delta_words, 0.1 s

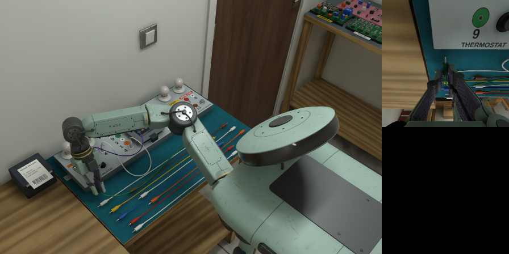R -276 1197 888, 25 94 -24, 71 0 71, 12. Base. Camera 2112, 3 70 71, 100 -5 0

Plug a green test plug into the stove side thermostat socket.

R left 4 down 6 away 4 tipaway 0 close 2 B500500500
